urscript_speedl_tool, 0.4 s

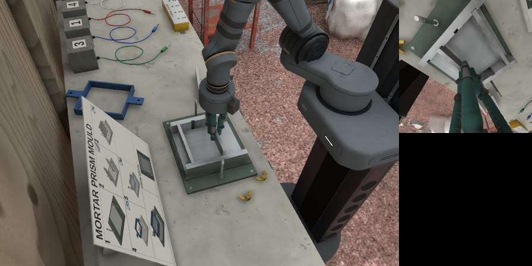R 57 821 692, 0 100 1, -95 0 -31, 18. Base. Camera 894, 1 77 64, 100 -1 0

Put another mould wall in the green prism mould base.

speedl(in_tool([0.000, 0.000, 0.053, 0.00, 0.00, 0.00]), a=5)
rq_move(238)
set_base([0.000, 0.000, 0.000])
